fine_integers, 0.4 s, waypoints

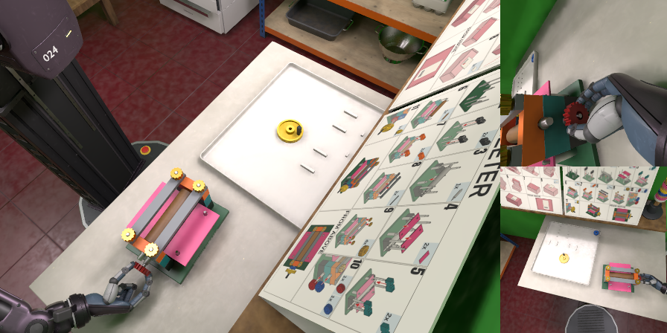R 419 -332 50, 12 99 -7, 75 -14 -64, 30, tips 14 17 104, 20 59 105, 5 60 105, -8 36 47, -18 35 43. Base. Camera 727 -374 802, -21 43 -88, 93 37 -4
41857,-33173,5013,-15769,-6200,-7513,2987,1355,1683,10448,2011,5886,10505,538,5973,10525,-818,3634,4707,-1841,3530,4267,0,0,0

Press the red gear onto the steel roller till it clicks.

42193,-30903,4970,-15770,-6192,-7523,1483,1555,4683,9448,1801,4391,10085,503,4593,10038,-831,3563,4665,-1817,3536,4274,-4,9,1
